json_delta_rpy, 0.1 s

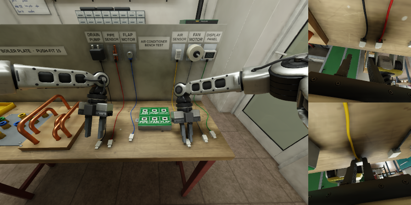R 367 -151 897, -64 -6 -76, 10 -100 -1, 17. L 368 217 948, -64 9 -77, -15 -99 1, 40. Base. Head -2 38. Camera 126 -3 1286, 79 -3 -62, -4 -100 0

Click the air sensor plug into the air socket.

{"right": {"position": {"x": 1.4, "y": 1.9, "z": 6.5}, "rotation": {"roll": 0.0, "pitch": -0.7, "yaw": -0.3}, "grip": 0.00}}
